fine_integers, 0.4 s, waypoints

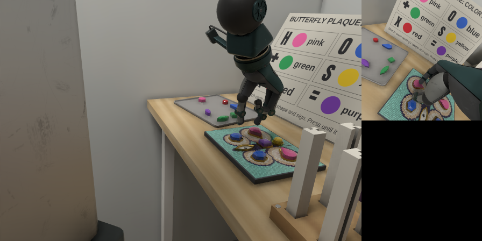R 393 -165 51, 4 23 -97, 67 -73 -14, 16, tips 15 25 124, 16 68 125, 6 43 74. Base. Camera -175 -226 262, 87 33 -37, 37 -93 3
39320,-16460,5115,-27417,-10539,-1775,1595,1495,2494,12426,1564,6848,12537,608,4331,7414,0,0,0

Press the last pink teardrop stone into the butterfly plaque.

39320,-16460,3515,-27482,-10570,-1854,1607,1507,2470,12429,1542,6826,12569,600,4320,7413,19,0,-2
